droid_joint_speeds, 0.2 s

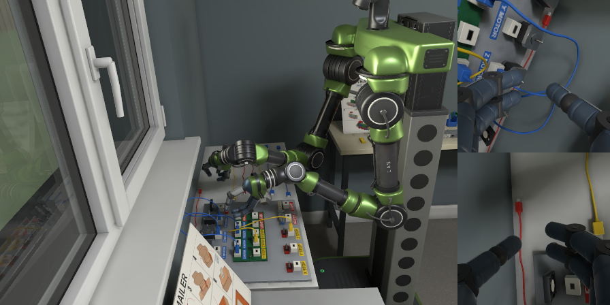R joints -37 24 95 124 80 20, 615 -32 132, 29 -53 -80, -94 -1 -34, 23, tips 0 -21 145, 12 20 147, -12 19 146. L joints -7 -15 136 140 41 43, 537 244 151, 73 13 -67, 61 33 72, 23, tips 0 21 145, 12 -19 146, -12 -20 147. Torso joints 491. Base. Camera 457 1300 877, 6 -90 -44, -100 -3 -8

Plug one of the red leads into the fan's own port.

[0.11, -0.21, 0.00, 0.39, -0.26, -0.93, 0.82, 0.000, 0.000, 0.000, 0.000, 0.000, 0.000, 0.000, 0.000, 0.000, -0.17, 0.18, -0.12, 0.16, 0.04, -0.57, 0.82, 0.000, 0.000, 0.000, 0.000, 0.000, 0.000, 0.000, 0.000, 0.000, 0.000, 0.000, 0.000, 0.00]
